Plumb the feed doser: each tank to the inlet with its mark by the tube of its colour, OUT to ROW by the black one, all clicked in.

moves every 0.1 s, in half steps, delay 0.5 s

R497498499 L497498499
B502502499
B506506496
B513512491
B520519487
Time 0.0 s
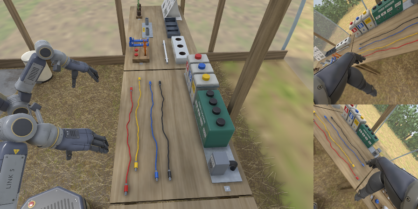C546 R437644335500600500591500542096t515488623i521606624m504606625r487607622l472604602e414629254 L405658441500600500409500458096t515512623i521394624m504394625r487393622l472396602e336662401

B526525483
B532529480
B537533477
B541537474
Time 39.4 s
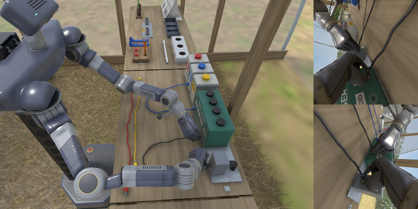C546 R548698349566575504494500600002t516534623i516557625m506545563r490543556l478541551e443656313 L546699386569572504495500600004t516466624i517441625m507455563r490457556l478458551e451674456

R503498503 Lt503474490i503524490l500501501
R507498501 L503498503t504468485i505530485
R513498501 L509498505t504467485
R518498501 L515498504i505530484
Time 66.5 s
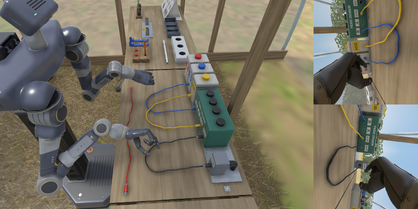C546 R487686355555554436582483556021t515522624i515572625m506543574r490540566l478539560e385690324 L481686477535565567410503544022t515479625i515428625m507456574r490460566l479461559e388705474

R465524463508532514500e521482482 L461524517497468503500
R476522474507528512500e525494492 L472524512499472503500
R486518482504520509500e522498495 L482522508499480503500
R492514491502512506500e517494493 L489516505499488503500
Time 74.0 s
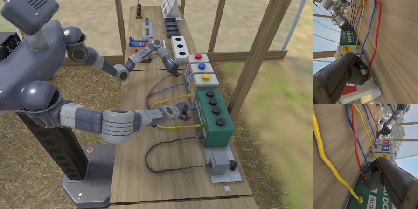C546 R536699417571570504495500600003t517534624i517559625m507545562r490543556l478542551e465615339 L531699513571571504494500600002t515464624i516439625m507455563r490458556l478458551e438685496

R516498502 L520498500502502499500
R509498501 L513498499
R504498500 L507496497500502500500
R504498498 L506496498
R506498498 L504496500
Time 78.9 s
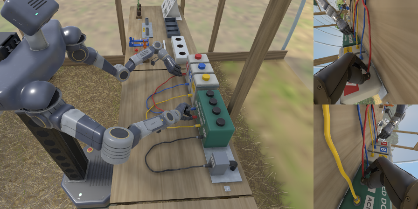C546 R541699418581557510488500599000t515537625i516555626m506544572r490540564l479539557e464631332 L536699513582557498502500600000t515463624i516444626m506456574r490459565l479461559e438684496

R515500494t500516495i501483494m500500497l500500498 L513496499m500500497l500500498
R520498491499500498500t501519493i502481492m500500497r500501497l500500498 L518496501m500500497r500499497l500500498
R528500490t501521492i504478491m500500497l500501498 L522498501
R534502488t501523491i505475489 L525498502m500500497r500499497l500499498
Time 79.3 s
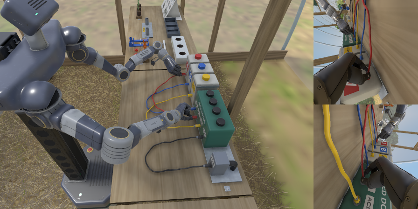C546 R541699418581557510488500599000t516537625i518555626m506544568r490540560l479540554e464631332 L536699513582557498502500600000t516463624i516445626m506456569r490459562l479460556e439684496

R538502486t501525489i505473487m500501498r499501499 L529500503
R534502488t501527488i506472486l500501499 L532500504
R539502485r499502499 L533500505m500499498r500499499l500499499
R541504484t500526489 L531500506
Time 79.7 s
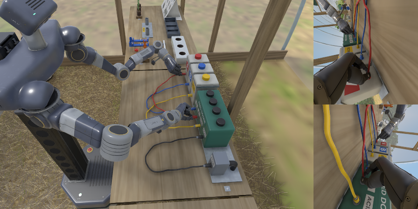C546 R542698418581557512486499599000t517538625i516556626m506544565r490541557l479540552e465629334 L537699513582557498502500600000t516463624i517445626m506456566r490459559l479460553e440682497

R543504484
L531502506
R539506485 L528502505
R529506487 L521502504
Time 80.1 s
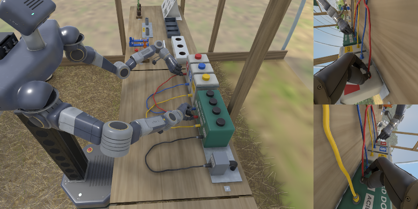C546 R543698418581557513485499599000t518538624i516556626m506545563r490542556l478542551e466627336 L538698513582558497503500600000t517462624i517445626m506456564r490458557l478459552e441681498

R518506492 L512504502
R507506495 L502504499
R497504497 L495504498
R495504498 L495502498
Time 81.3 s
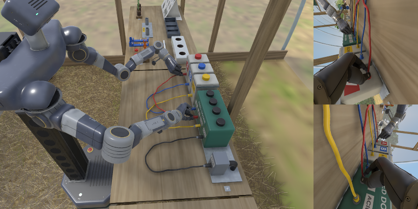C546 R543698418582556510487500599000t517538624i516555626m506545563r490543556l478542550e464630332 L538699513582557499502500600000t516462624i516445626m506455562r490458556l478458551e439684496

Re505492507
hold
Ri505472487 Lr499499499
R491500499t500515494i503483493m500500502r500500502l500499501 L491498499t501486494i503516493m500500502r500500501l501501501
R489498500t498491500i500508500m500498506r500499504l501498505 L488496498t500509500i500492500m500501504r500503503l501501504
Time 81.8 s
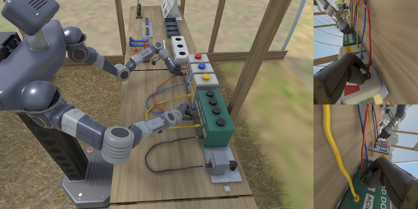C546 R543698418582556510488500599000t517538624i516555626m506545563r490543556l478542550e464630332 L537699513582557499502500600000t516462624i516445626m506455562r490458556l478458551e439684496

R487494499t498473500i499527499m500499507r500498508 L487492499t499527501i499473500m500503508r500503507l500501505
R482488499t499470500i499531499m500499508r500499505l501498507 L484486498t500530501i499469500m500501509r500501508l500501504
R476472499 L478472499r500500506
R470460496t500490499i500509499m500500504r500500502l500500504 L471458497t500509499i500491499m500499504l500500502
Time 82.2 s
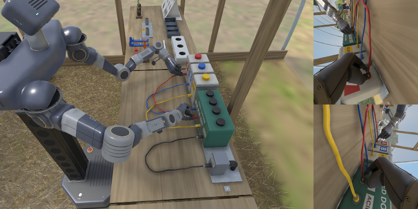C546 R543698418582556510487500599000t517538625i516556626m506545563r490543556l478542550e464630332 L537699513582557499502500600000t516462624i516445626m506455562r490457556l478458551e439684496

R460444493i500501500r500500502e482470473 L461442500l500500502
R451430493r500500502e474464465 L451430502r500500501e501500497
R443424490e469460463 L443424505e503498501
R439426485r500499501e465454463 L440424506l501500501
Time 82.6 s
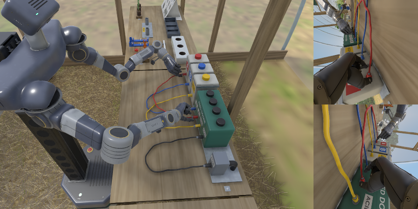C546 R540696418582557510487500599035t515513625i515582626m506544572r490541563l479539557e463629330 L535697513582557499502500600035t515487625i515418626m506457571r490460564l478460556e438685496

R438432483t500501500e464458467 L437430510
R440440482e462460468 L439440511l500501501e494494522
R452456484e467476473 L450456511l500501501e488496527
R464474487e476494480 L465472509i500501500e484500529
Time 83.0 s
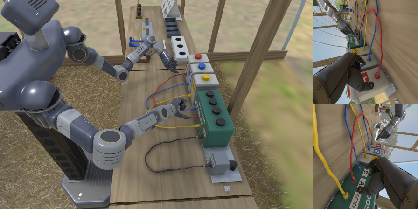C546 R531683417582557510487500599042t515507624i515586625m506544574r490541565l478539560e457622322 L526683513582557499502500600042t515492624i515414625m506456574r490460566l478460558e437686496

R480486493e488502488 L480484504e485500522
R492494497e496500495 L492494501e490500513
Re499496498
R497498499 L497500499
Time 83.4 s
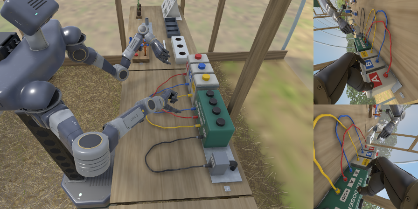C546 R518669413582556510487500599042t515508624i515586625m506544574r490540566l479539560e448615314 L513669515582557499501500600042t515492624i515414625m506456574r490460566l479461559e435685500

hold
hold
R497500499
hold
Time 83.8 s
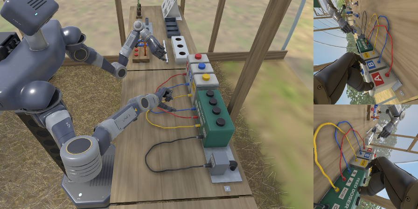C546 R515666411582557510487500599042t515508624i515586625m506544574r490540566l479539560e446615312 L509667516582557499502500600042t515492624i515415625m506456574r490460566l479461560e433685503

hold
hold
hold
hold
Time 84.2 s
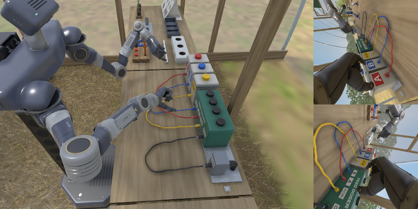C546 R515666411582557510487500599042t515508624i515586625m506544574r490540566l479539560e446615312 L509667516582557499502500600042t515492624i515415625m506456574r490460566l479461560e433685503

hold
hold
hold
hold
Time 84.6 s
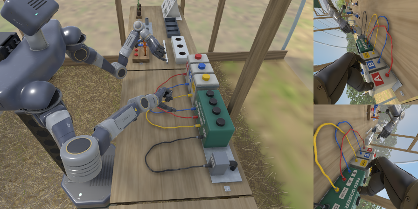C546 R515666411582557510487500599042t515508624i515586625m506544574r490540566l479539560e446615312 L509667516582557499502500600042t515492624i515415625m506456574r490460566l479461560e433685503

hold
hold
hold
hold
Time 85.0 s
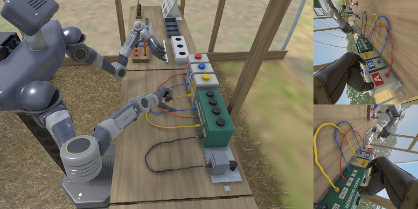C546 R515666411582557510487500599042t515508624i515586625m506544574r490540566l479539560e446615312 L509667516582557499502500600042t515492624i515415625m506456574r490460566l479461560e433685503

done
